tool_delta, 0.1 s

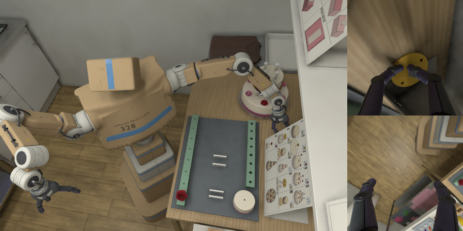R -555 975 329, 0 100 0, 88 0 48, 126, tips 0 -74 146, 0 74 147. L 459 1297 764, 23 91 -34, 81 -37 -45, 7, tips 0 12 146, 0 -11 147. Base. Camera 1322, -9 81 58, 99 11 0

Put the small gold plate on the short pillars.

R500500500500500500500 L505490496501501500504t500500500i500496501 B500500500
